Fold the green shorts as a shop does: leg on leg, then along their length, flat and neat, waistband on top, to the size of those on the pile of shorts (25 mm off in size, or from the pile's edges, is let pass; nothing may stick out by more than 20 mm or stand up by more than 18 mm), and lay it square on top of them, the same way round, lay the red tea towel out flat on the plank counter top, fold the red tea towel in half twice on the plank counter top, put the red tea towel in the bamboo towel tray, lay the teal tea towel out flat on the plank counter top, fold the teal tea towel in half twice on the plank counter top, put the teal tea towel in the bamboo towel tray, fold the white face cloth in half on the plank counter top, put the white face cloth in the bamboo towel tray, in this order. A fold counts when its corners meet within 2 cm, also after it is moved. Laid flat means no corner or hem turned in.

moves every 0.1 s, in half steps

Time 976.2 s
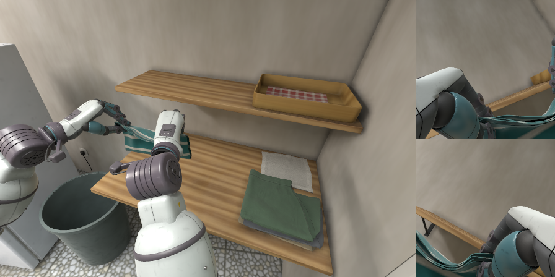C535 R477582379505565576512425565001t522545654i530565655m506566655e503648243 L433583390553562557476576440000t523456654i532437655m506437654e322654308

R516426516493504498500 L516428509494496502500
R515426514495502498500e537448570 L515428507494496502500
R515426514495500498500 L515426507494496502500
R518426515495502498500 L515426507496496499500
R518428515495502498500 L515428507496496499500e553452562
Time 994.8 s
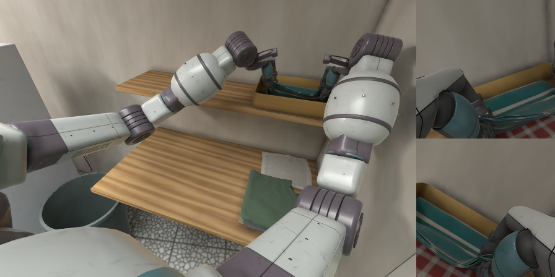C535 R614568429501596528530473591001t522544654i530565655m506566655e567594312 L569569445545589509460530414000t522456654i532437655m506438653e436591399

R498508493 L497506494
R498508490 L497508492
R497508489 L497508489
R497508489 L495510490
R497508492 L496508493
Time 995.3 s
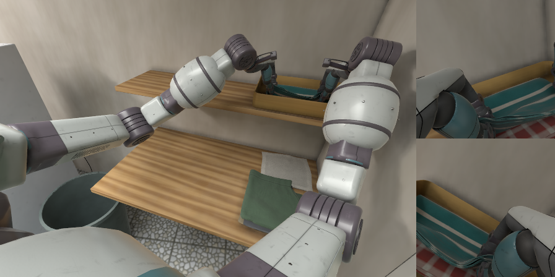C535 R613570427501596528530472591001t522544654i530565655m506566655e567597310 L568571443545589510460530414000t522456654i532437655m506438653e435593399

R497506494 L497506494
R500502497 L498502496
hold
hold
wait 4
L500498497
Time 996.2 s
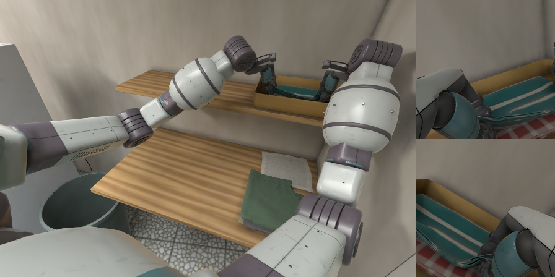C535 R613571426501596528530473591001t522544654i530565655m506566655e567598309 L567572442545589509460530414000t522456654i532437655m506438653e435594398

hold
hold
hold
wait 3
Ri498483493 L501500501t502471489i497518492
R500498500t502522493i499488495m500494497 L501498501497500500500t501477492i497511495m500503498
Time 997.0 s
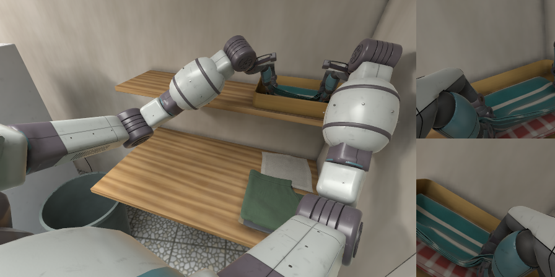C535 R613571426501596528530473591001t521545654i528565655m506566655e567598309 L568572442545589509460530413000t523455654i536439655m506438653e435594398

Rt501512497i500496498m500498499 Lt500487496i496504498m500499500
R501498501497500500500t501501499i501507501m500504500 L499496501t499498499i495495500m500493501
R500498503t500504499i500501499m501501499 L499498501499500501500t500497499i498497499m500496501
R499496501499500501500t500500499i500503499m501503499 Lt501501500i498494499m500493501
R499498501499500501500t500501499i500501498m500501499 L501498501497500500500t501500500i498497499m500496501
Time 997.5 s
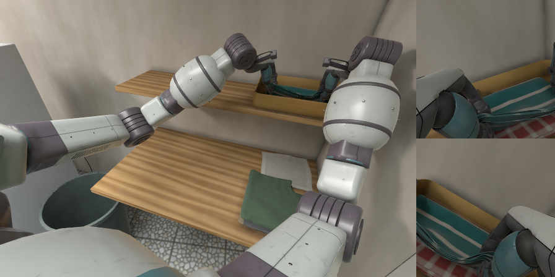C535 R613571426501596527530474592004t522546653i530570655m506570654e567597310 L568571442544589508459528413003t521454653i530430655m506430655e435593398

R500498500497500500500t500497499i500504498m500505499 L501500501497500500500t501503500i498495499m501493501
R500496500497500500500t499498500i500502500m500502500 L503498500497500500500t500502500i500499500m500499500
R500498500496500502500t500495500i500504501m500504501 L500498500t500505500i501497501m500497500
Ri500503501m500503501 L500496500497500500500t500502500i501499501m500500499
R500498500497500500500t500494500i500506500m500506500 L500496500496500502500t500505500i500496500m500496500
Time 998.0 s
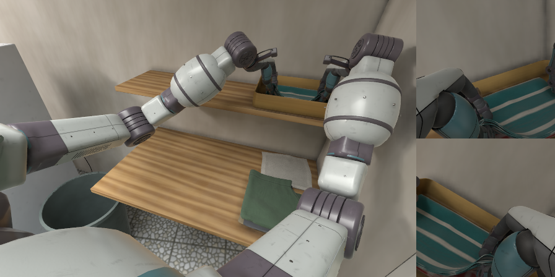C535 R613570426500597524530477592014t521541653i530575654m506575655e567595311 L568570442544590505459525412011t521458653i530426655m506426654e436592398

R500496500496500502500t500498500i500502500m500502500 L501496499496500502500t500501500i500499500m500499500
R500494497494500503500t500496500i500504500m500503500 L498494496494500503500t500503500i500497500m500497500
R498492493494500503500t500498500i500502500 L498494493494500503500t500501500i500499500m500499500
R497496492493500502500t500495500i500505500m500505500 L497494492494500503500t500504500i500496500m500496500
R497496492t500492500i500507500m500508500 L500496492496500502500t500507500i500493500m500493500
